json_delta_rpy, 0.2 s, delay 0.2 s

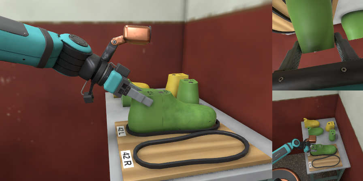R 458 300 111, 81 16 -56, -19 98 0, 64. Camera 435 -175 269, 0 96 -28, 100 -1 -2

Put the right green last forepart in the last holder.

{"arm": {"position": {"x": 0.1, "y": 0.0, "z": 0.0}, "grip": 0.77}}
